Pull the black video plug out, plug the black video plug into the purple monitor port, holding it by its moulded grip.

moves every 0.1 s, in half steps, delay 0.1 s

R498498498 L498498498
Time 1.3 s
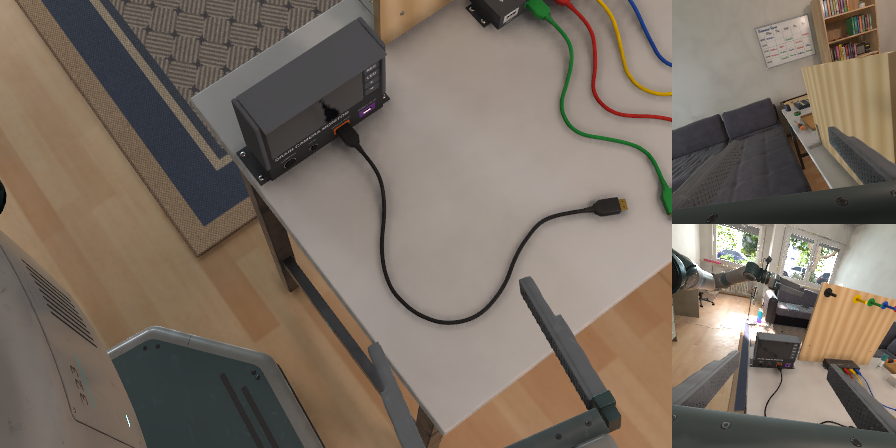C569 R517683300466527590592492537128e527733190 L473674451588513546544514411128e336697430

R498494498 L498492498
R498482498e500484502 L498480498e500482500
R498466498e500466502 L498464498e500464500
R500448498e502450502 L498446498e502448502
R498436498e508440503 L498436498e504440504
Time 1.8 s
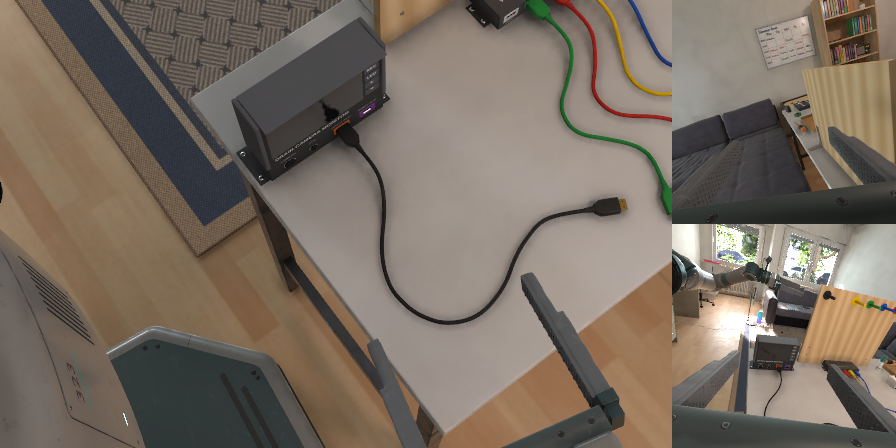C569 R517678300466527590592492537128e528728190 L473669451588513546544514411128e336692430

R498436498e506440503 L498436498e504440504
R498440498e504444502 L500440498e502440502
R498446498e500448500 L498446498e500444500
R498446498e500448500 L498444498e500444502
R500448498e500450500 L498446498e500448500
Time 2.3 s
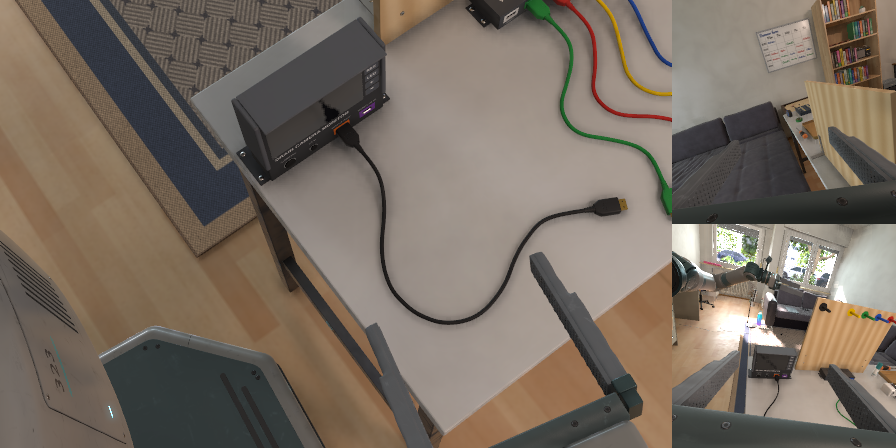C569 R517665300466527590592492537128e529715191 L473656451588513546544514411128e336680431

R500452498e498452500 L498450498e500450500
R500462498e492460499 L498460498e498456498
R498476498e492476499 L498476498e498472498
hold
hold
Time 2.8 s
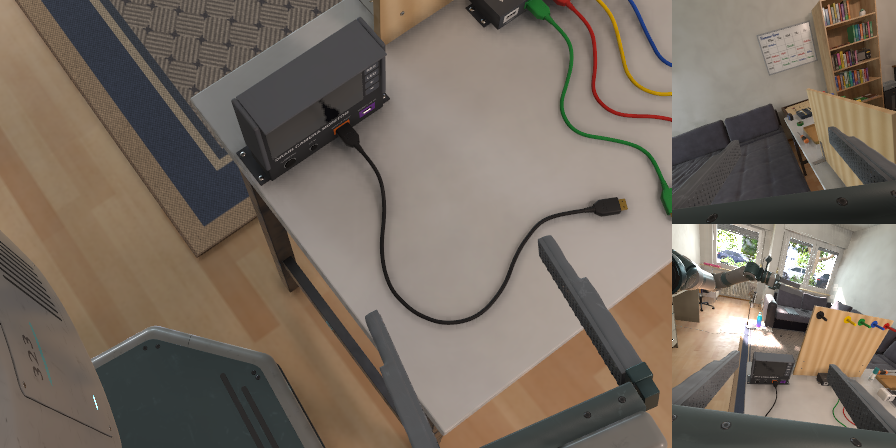C569 R517658300466527590592492537128e527708190 L473649451588513546544514411128e336672430

hold
R497506506498500500491
R495516514496498498483
R489534527494498497500
R486550541490496495491
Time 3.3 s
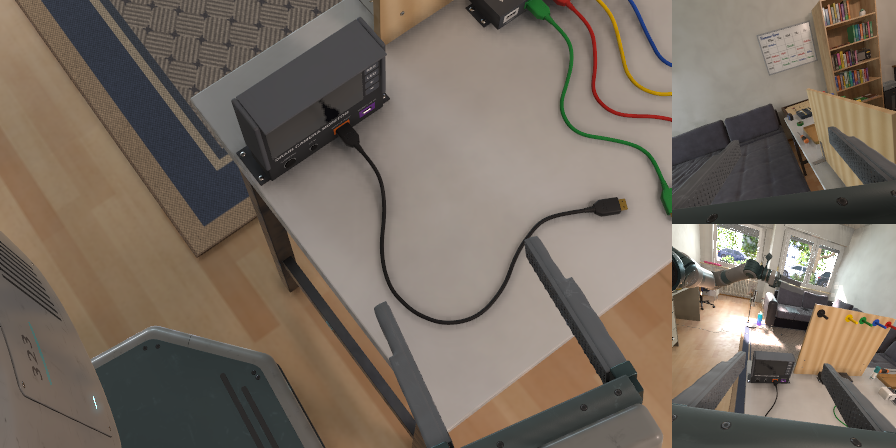C569 R517661303466529589592492538111e528708192 L473649451588513546544514411128e336672430

R483570557486496495500
R482584569485494493491
R479596578483494492500
R478600582481494492492
R476602584479494492500
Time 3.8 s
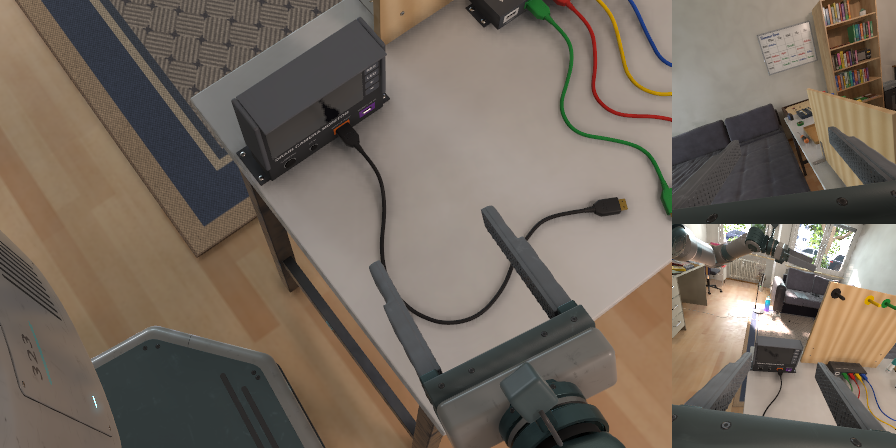C569 R513679318463540584590492543085e530713204 L473649451588513546544514411128e336672430

R478604584479494492491
R478604582479494492500
R478604582479494490492e496532590
R478604582479494490500
R478604584481494490491
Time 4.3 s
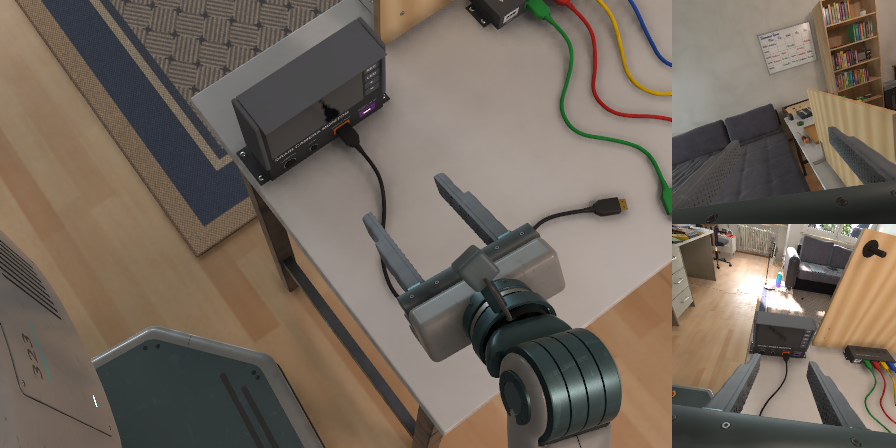C569 R508702337462555574587494549068e530720222 L473649451588513546544514411128e336672430

R478604584481494492500
R478604582479494492491
R478604582479494490500
R480602583479494490496
R480600581481496490500
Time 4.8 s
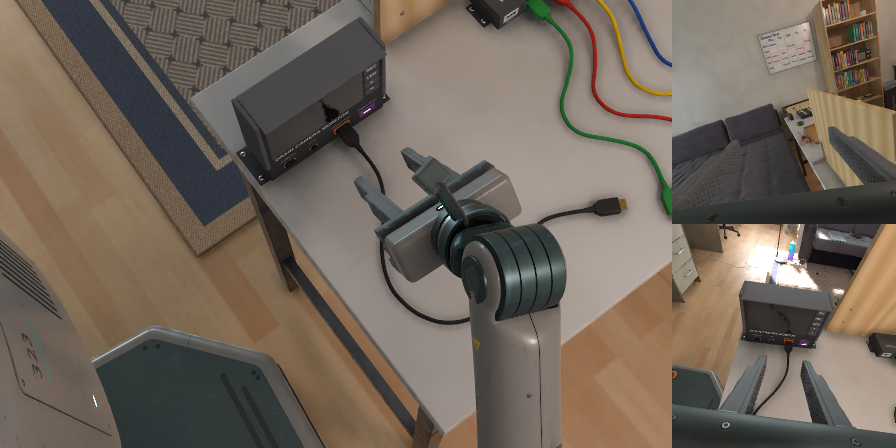C569 R503725356462568563584497554046e527724242 L473649451588513546544514411128e336672430

R481596577481496492500
R484584567485496493500
R487570555487496493500e480506566
R490550537490498495500
R494534526
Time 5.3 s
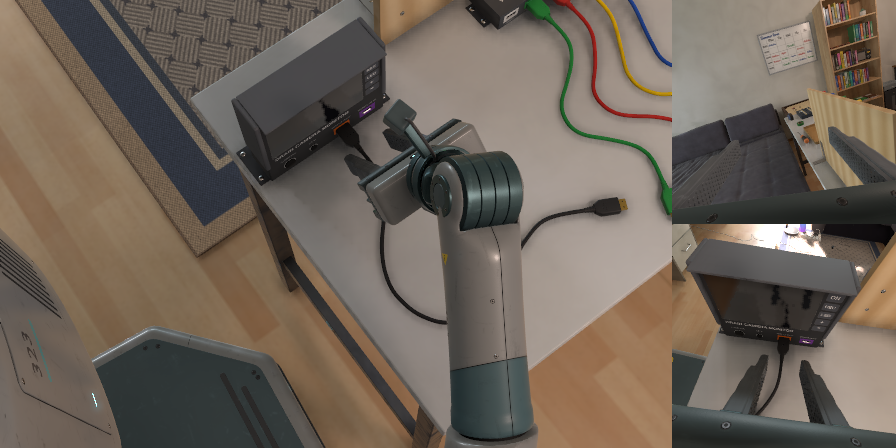C569 R500743370463577553582500558046e523726257 L473649451588513546544514411128e336672430

R497518512496500498500
hold
hold
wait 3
R498496498
R498494496
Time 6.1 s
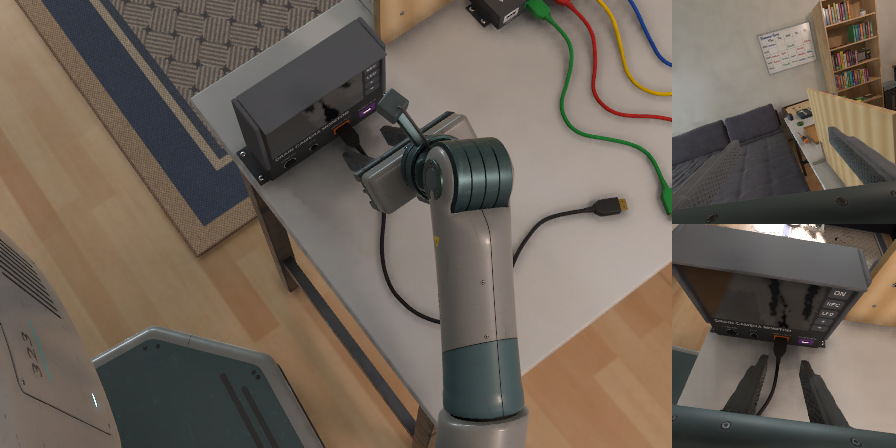C569 R500746372464578551582500558046e523726259 L473649451588513546544514411128e336672430

hold
hold
hold
R494502501
R487506505
R479510510
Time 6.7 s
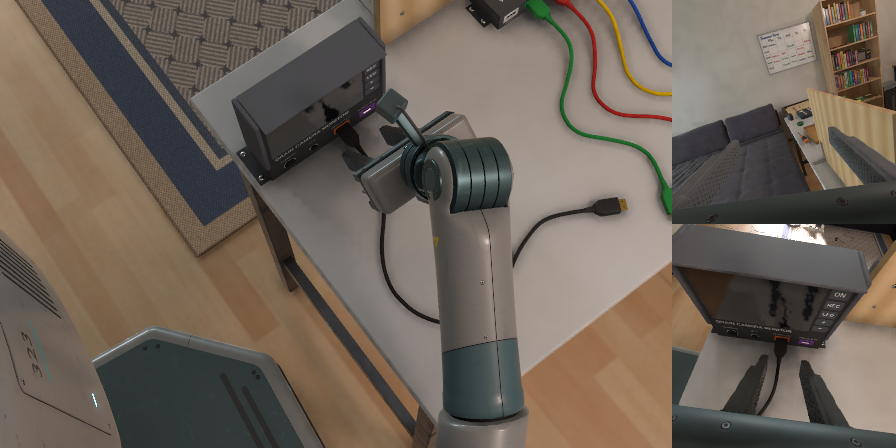C569 R499746372464578551582500558046e522726259 L473649451588513546544514411128e336672430

R474510516500498500500
R474510518
R478508516
R485504513
R491500509502500500500
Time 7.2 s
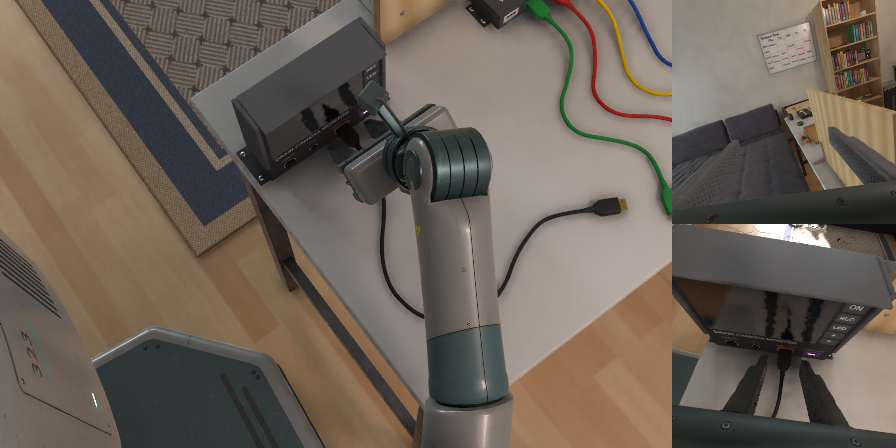C569 R494748376463578551581500558046e520727263 L473649451588513546544514411128e336672430

R496500504
hold
hold
hold
R500498498500500500460
R500498498500500500460
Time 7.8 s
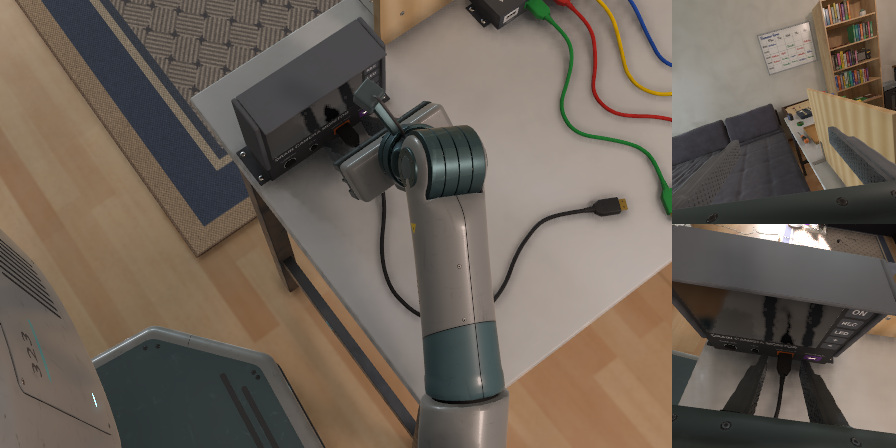C569 R494748377463578551581500558045e520727263 L473649451588513546544514411128e336672430

R498498498500500500468
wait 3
R500498496
R503498492
R507498487
R512498481
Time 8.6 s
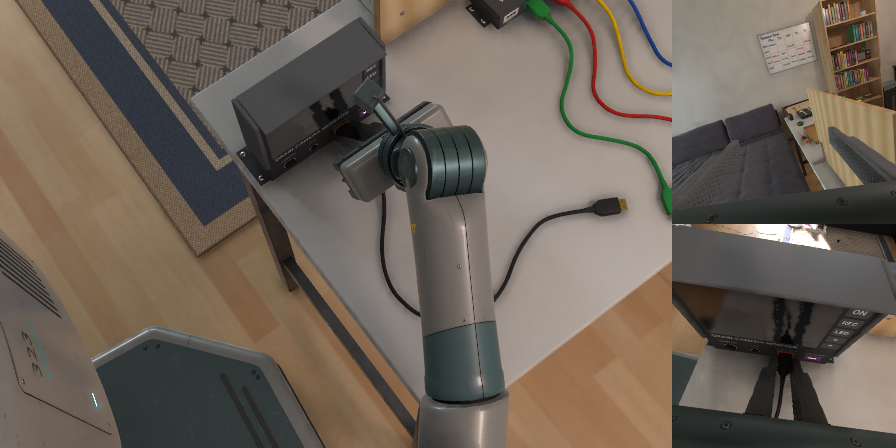C569 R494748377463577552581500558019e520727263 L473649451588513546544514411128e336672430

R517498473
R523498468
R529498473
R530498485
R529498507
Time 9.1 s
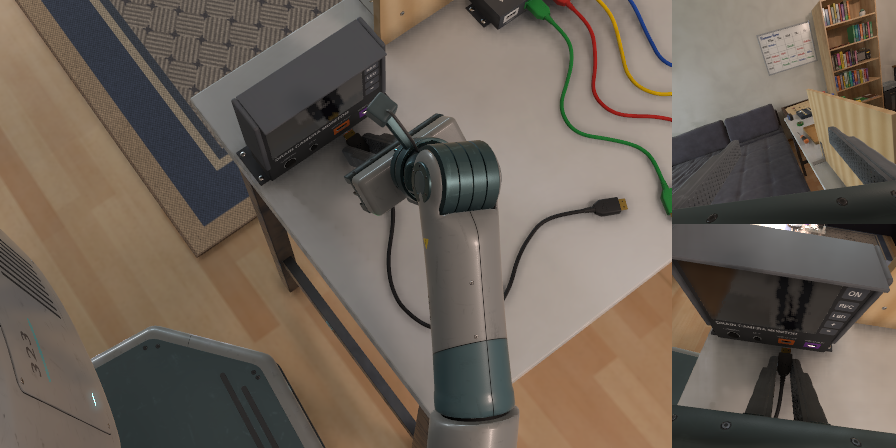C569 R498748373463577551581500558019e522727259 L473649450588513546544514411128e336672430

R530498519
R532498527
R528496525
R518498522
R504498516
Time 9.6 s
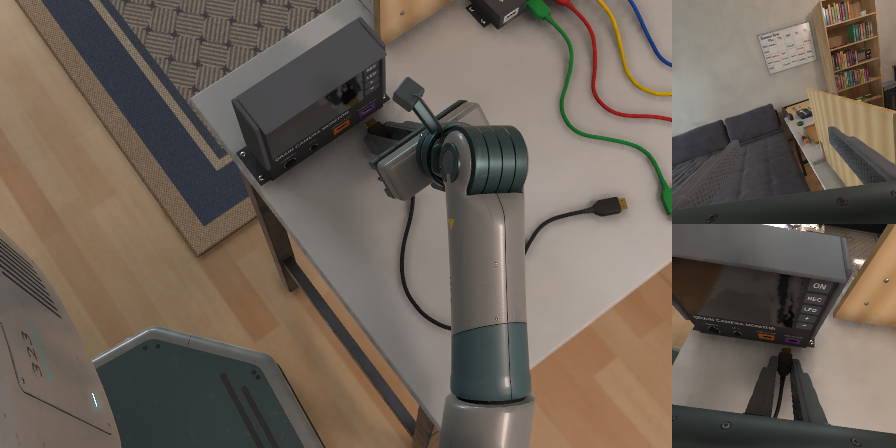C569 R504748378463578551581500559019e524724263 L473649451588513546544514411128e336672430

R497498512
R495496508
hold
R498498500
Re493504505
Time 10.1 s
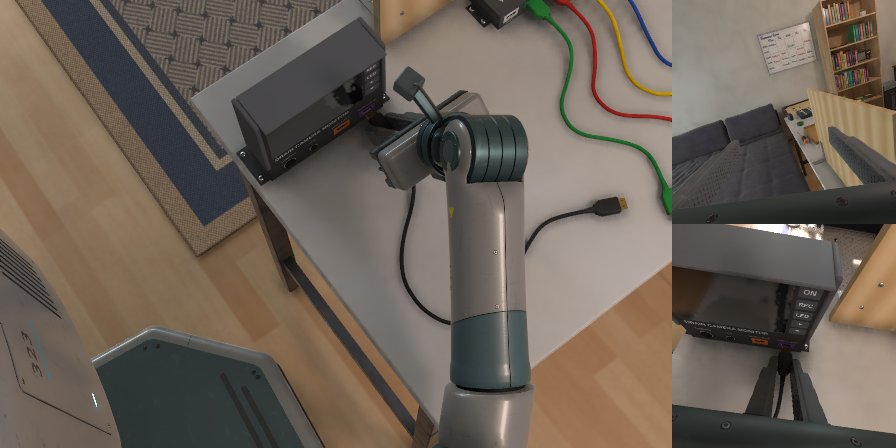C569 R504748380463578551581500558019e523723265 L473649451588513546544514411128e336672430

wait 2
R500498498
hold
R498498500
R496496504
R493498507
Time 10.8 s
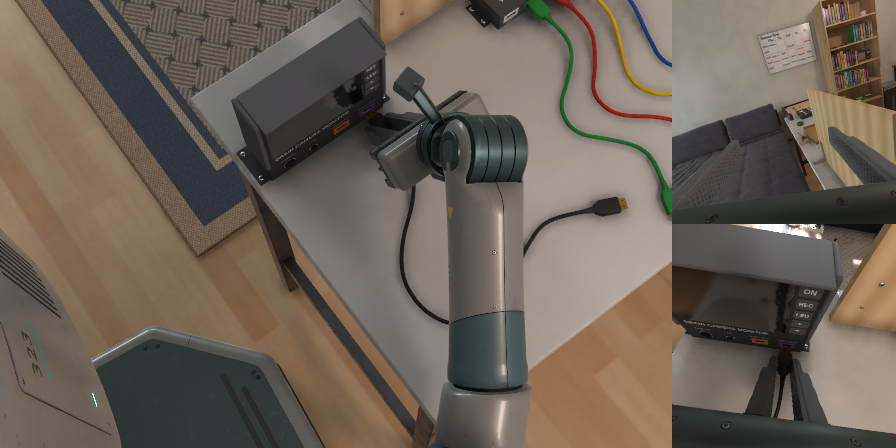C569 R504748380463578551581500558019e522724266 L473649451588513546544514411128e336672430

R491498509
R489498511
R487498515
R484500519502500500500
R484500521
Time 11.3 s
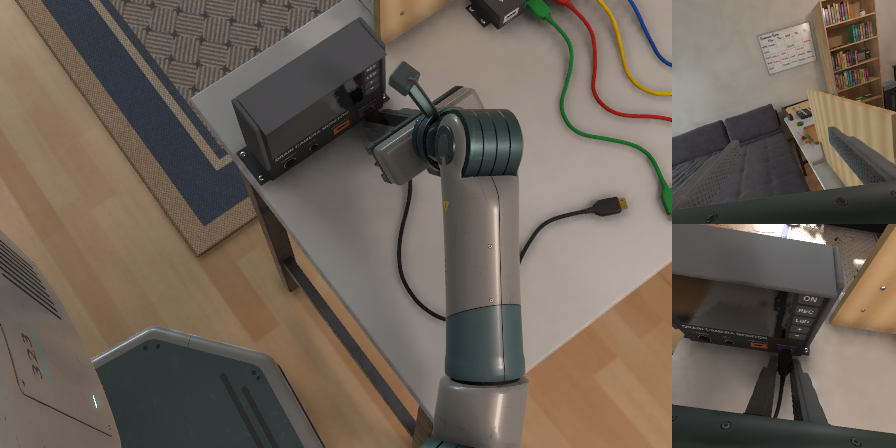C569 R502748382463578550581500559019e522723268 L473649451588513546544514411128e336672430

hold
hold
hold
hold
R496498504
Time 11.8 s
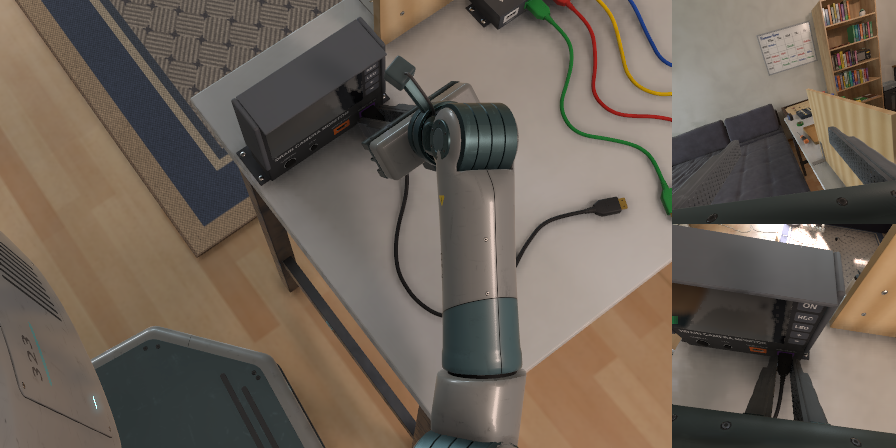C569 R502748383463578551581500559019e522723269 L473649451588513546544514411128e336672430

R498498500
R500498496
R503498494
hold
R503498494500500500500
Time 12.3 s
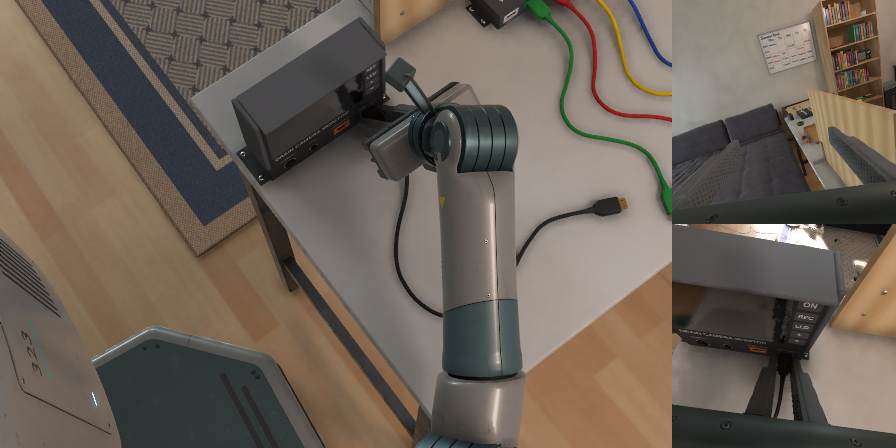C569 R502748383463577551581500559019e522724268 L473649451588513546544514411128e336672430

hold
hold
R503498494500500500527
hold
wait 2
R498496498
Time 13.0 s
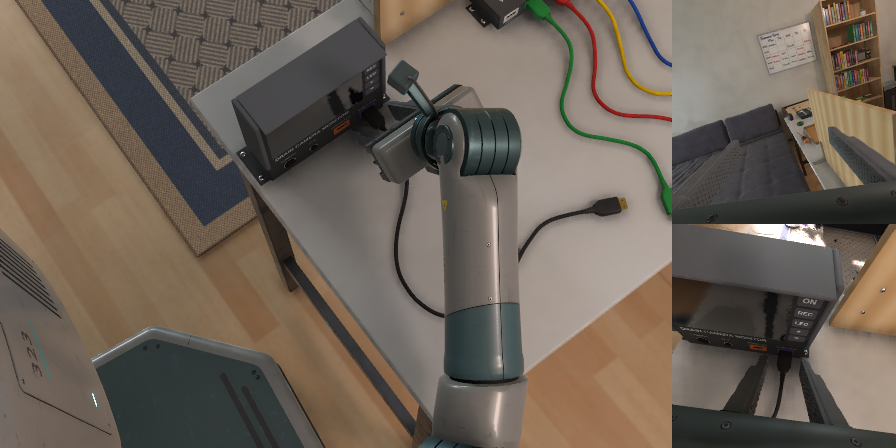C569 R502748382463577551581500558046e522724267 L473649451588513546544514411128e336672430

R503492494
R509486485
R519476470
R528464456
R537454445
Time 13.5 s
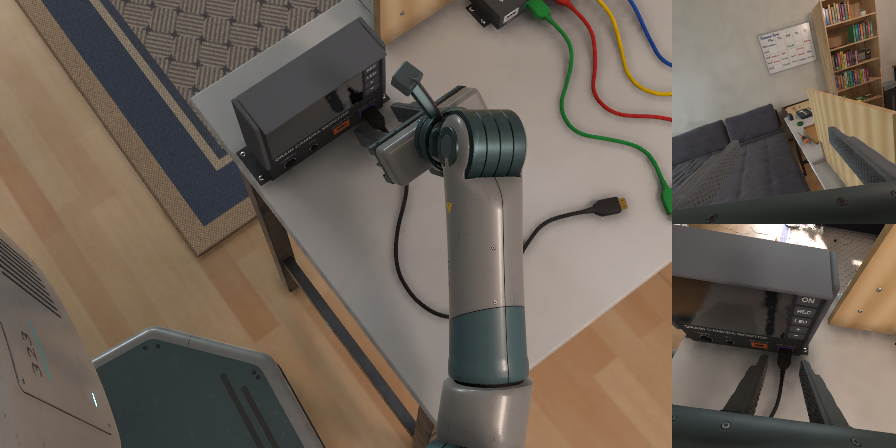C569 R504746379463578551581500558046e525722264 L473649451588513546544514411128e336672430

R544446438e530482459
R542448438
R537452445
R528464458
R521474470
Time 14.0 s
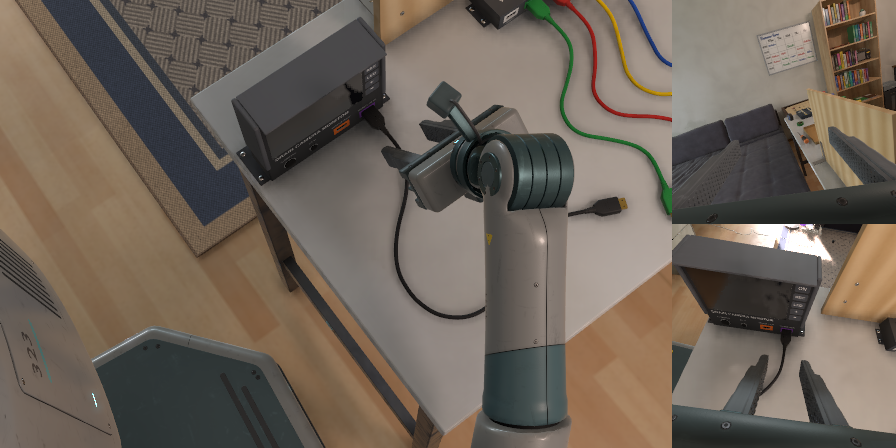C569 R513735367463577552581500558046e531718255 L473649451588513546544514411128e336672430

hold
R503494490
hold
hold
hold
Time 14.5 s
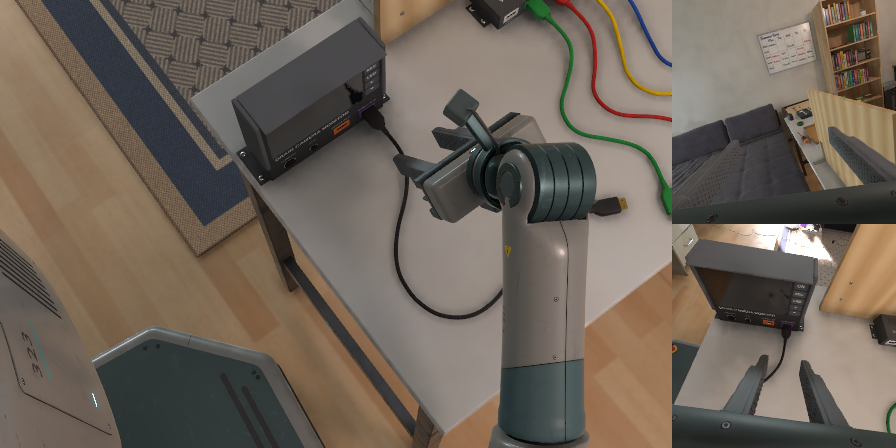C569 R515733364463577551581500558046e532718254 L473649451588513546544514411128e336672430

hold
hold
hold
hold
hold
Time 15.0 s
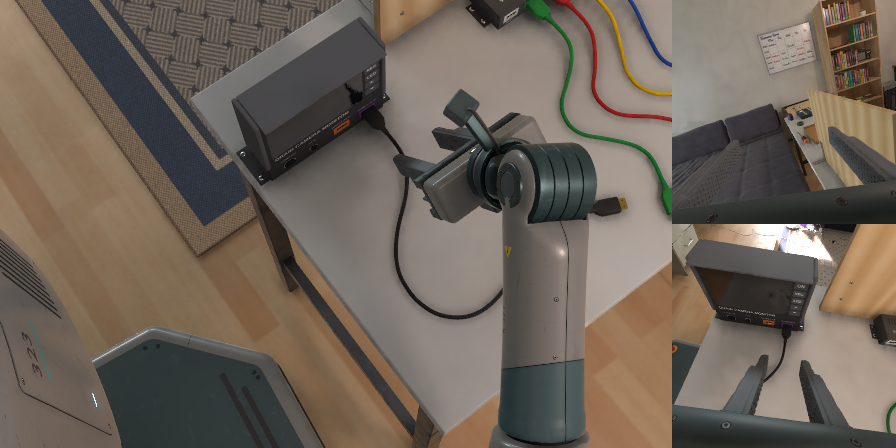C569 R515733364463577551581500558046e532718254 L473649451588513546544514411128e336672430

hold
hold
hold
hold
hold
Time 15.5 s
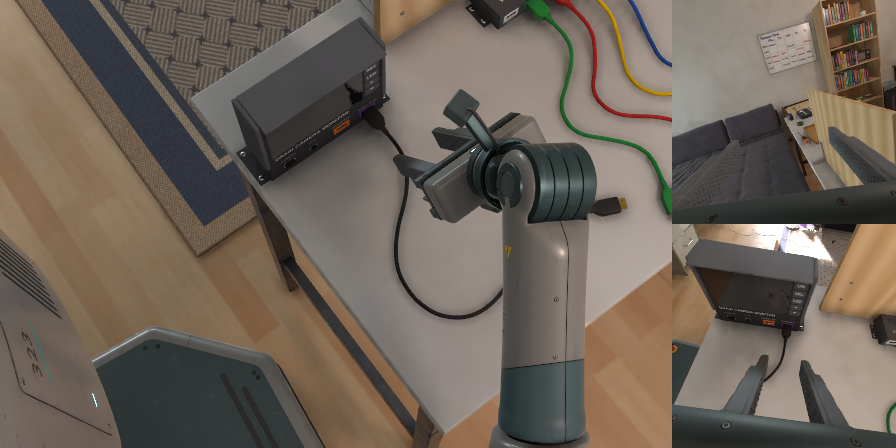C569 R515733364463577551581500558046e532718254 L473649451588513546544514411128e336672430

done
